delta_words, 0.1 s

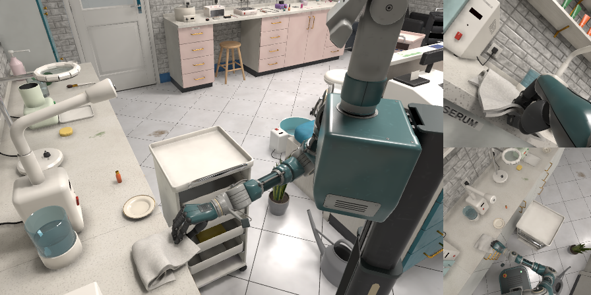R -138 730 575, -63 70 -34, -63 -71 -31, 6, tips 15 30 126, 21 52 126, 4 50 127, -12 47 122, -28 49 110. Camera 1610, -1 57 82, 100 1 0

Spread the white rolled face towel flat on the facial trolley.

R up 2 close 6t501522494i499490496m500498498r500499500l500500500
